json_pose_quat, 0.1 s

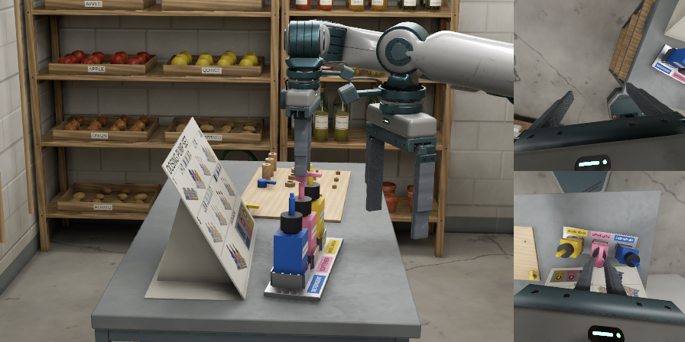R 639 -117 216, 0 0 -100, 56 83 0, 24. L 673 312 255, 0 0 -100, 0 -100 0, 128. Base. Camera 1323 1401 679, -35 -90 -27, -93 36 0
{"right": {"position": [0.639, -0.117, 0.216], "rotation": [0.001, -0.295, -0.955, 0.000], "gripper": 0.024}, "left": {"position": [0.673, 0.312, 0.255], "rotation": [0.000, 1.000, 0.000, -0.001], "gripper": 0.128}, "base": [0.000, 0.000, 0.000]}

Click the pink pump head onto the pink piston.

{"right": {"position": [0.639, -0.117, 0.203], "rotation": [0.002, -0.291, -0.957, 0.001], "gripper": 0.000}, "left": {"position": [0.674, 0.312, 0.254], "rotation": [0.000, 1.000, 0.000, -0.002]}}
